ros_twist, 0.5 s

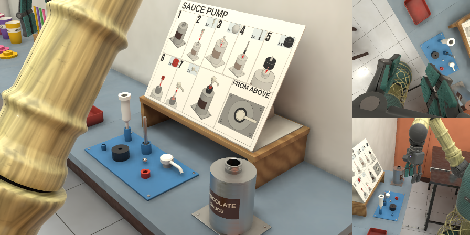R 674 -77 354, 0 0 -100, 0 -100 0, 54. Camera -241 -538 599, 88 14 -45, 15 -99 -2

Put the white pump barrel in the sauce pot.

twist: {linear: {x: 0.093, y: -0.151, z: -0.131}, angular: {x: -0.01, y: -0.01, z: 0.00}}
gripper: {position: 0.054}
